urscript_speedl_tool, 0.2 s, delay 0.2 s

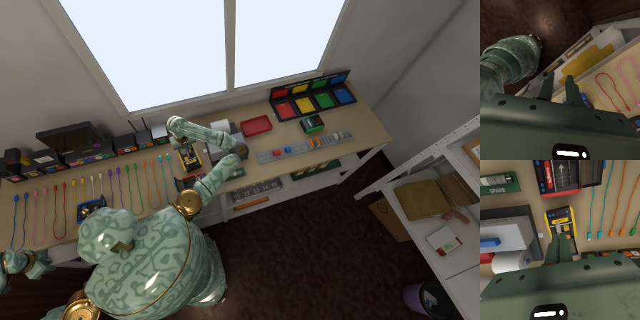R -240 1014 567, 0 100 0, -90 0 -44, 3. L -743 1046 36, 1 100 0, -82 1 57, 23. Base. Camera 2043, 3 89 45, 100 -3 0

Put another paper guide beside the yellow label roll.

speedl(in_tool([0.000, 0.005, 0.122, 0.00, 0.00, 0.00]), a=5) # right
rq_move(255) # right
speedl(in_tool([0.000, 0.000, 0.000, 0.00, 0.00, 0.00]), a=5) # left
rq_move(202) # left
set_base([0.000, 0.000, 0.00])
